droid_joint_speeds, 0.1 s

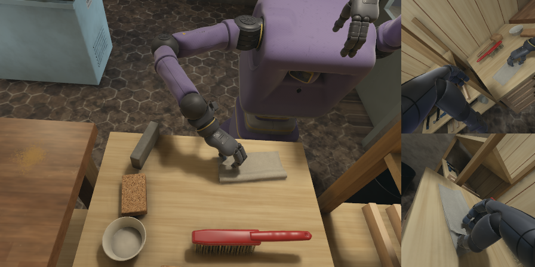R joints 104 70 -87 97 118 -49 -36, 586 -316 21, 15 19 -97, 58 78 24, 25, tips 17 20 106, 26 61 106, 7 61 106. L joints 157 -2 -79 74 104 -104 80, 407 -73 333, 0 0 -100, -100 0 0, 83, tips 17 11 104, 26 -92 107, 7 -92 107. Torso joints 198. Camera 1003 -446 694, -60 5 -80, -2 100 7

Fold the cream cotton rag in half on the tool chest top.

[0.24, -0.26, -0.11, -0.14, -0.39, -0.52, 0.42, 0.57, 0.000, -0.017, 0.000, 0.000, 0.018, 0.000, 0.000, 0.018, 0.000, 0.00, -0.01, 0.00, 0.00, 0.00, 0.00, 0.00, 0.00, 0.000, 0.000, 0.000, 0.000, 0.000, 0.000, 0.000, 0.000, 0.000, 0.000]
